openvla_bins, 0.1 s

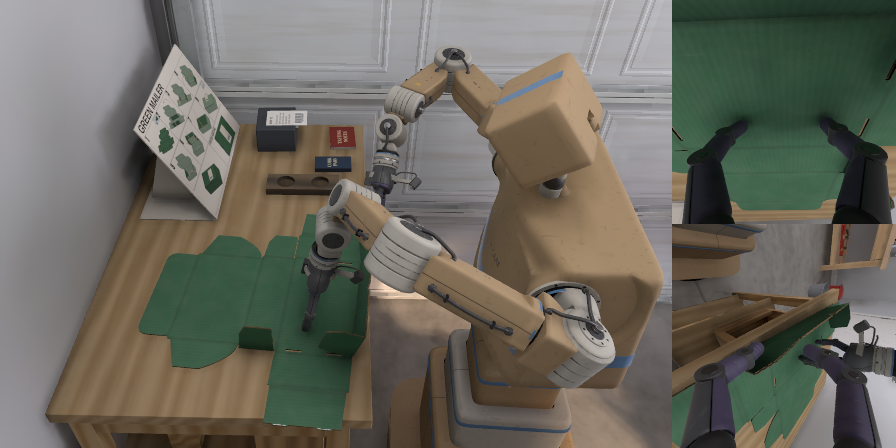R 86 15 1374, -18 98 -12, -14 -15 -98, 46, tips 0 -32 146, 0 30 147. L -57 173 1278, -22 70 67, -10 67 -73, 85, tips 0 50 146, 0 -52 147. Base. Camera 1825, 1 -74 -67

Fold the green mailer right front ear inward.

126 127 128 127 128 131 93 128 128 128 128 128 128 128 130 130 128 128 128 140 128 124 128 128 134 128 128 128 128
